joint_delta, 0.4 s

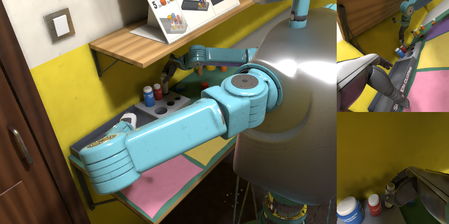R joints 49 20 -53 89 2 -72 107, 632 -104 111, 43 42 -80, 73 -68 4, 21, tips 15 27 124, 21 63 125, 4 63 125. L joints 97 74 -124 117 16 -3 59, 459 244 117, 27 -26 -93, -68 63 -37, 96, tips 15 12 123, 21 -106 124, 4 -106 125. Torso joints 337. Base. Camera -217 738 813, 57 -57 -60, -75 -66 -9

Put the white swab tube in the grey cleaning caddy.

R502496497492496500498485t501508498i500494498m500496499 L500500500500500500500500 B500500500
